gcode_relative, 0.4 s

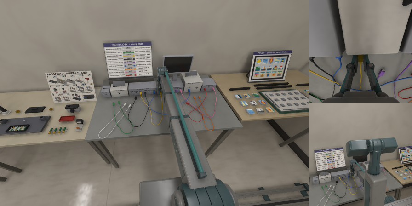R 871 24 904, 3 0 -100, 0 -100 0, 14. Base. Camera 34 162 1659, 68 -7 -73, -10 -100 0

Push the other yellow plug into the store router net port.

G91 G1 X10.1 Y-0.5 Z0.0 A0.0 B0.0 C0.0 S0.2
